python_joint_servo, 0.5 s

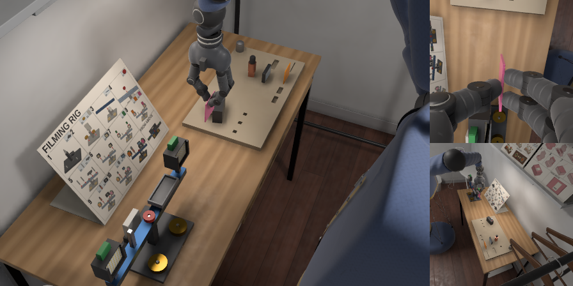R joints 124 35 -116 122 -72 21 -23, 643 -145 307, 0 0 -100, -96 -29 0, 0, tips 0 -10 176, 15 11 177, -15 11 178. Torso joints 713. Base. Camera 21 590 1156, 43 -52 -73, -77 -64 0
arm.servo_j([2.169, 0.606, -2.020, 2.121, -1.250, 0.358, -0.406])
arm.gripper.move(0.000)
arm.move_thumb(0.000, -0.010, 0.176)
arm.move_index(0.015, 0.011, 0.177)
arm.move_middle(-0.015, 0.011, 0.178)
torso.move(0.713)
base.move(0.000, 0.000, 0.000)

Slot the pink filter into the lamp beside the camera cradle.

arm.servo_j([2.146, 0.414, -1.925, 2.077, -1.226, 0.399, -0.231])
arm.gripper.move(0.001)
arm.move_thumb(0.000, -0.002, 0.172)
arm.move_index(0.015, 0.005, 0.175)
arm.move_middle(-0.015, 0.004, 0.175)
